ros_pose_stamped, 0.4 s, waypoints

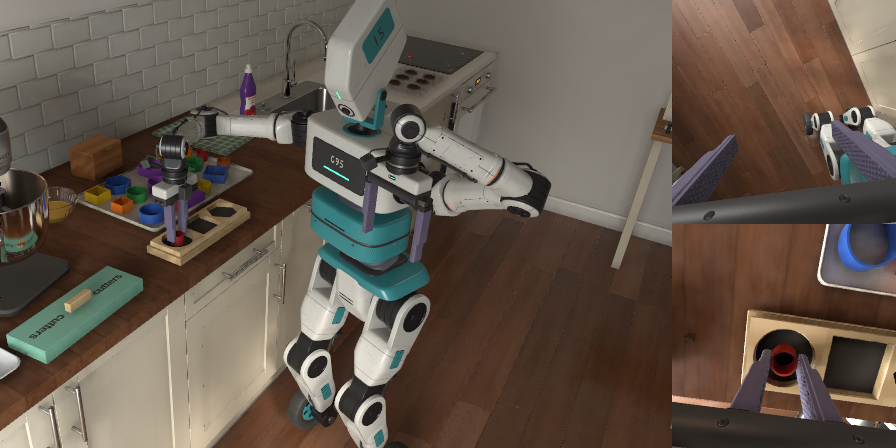R 459 -283 52, 0 0 -100, -94 -34 0, 35. L 320 361 311, 0 0 -100, 0 -100 0, 128. Base. Camera 1234 1130 1017, -61 -62 -50, -74 66 8
right_pose: {position: {x: 0.4586, y: -0.2826, z: 0.0523}, orientation: {x: -0.819, y: 0.574, z: -0.001, w: 0.000}}
right_gripper: {position: 0.0348}
left_pose: {position: {x: 0.3200, y: 0.3606, z: 0.3106}, orientation: {x: -1.000, y: 0.000, z: -0.001, w: 0.000}}
left_gripper: {position: 0.1280}
base: {forward: 0.0000, left: 0.0000, turn_left: 0.000}

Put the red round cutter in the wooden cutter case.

right_pose: {position: {x: 0.4586, y: -0.2826, z: 0.0523}, orientation: {x: -0.819, y: 0.574, z: 0.000, w: 0.000}}
right_gripper: {position: 0.0456}
left_pose: {position: {x: 0.3201, y: 0.3605, z: 0.3106}, orientation: {x: -1.000, y: 0.000, z: 0.000, w: 0.000}}
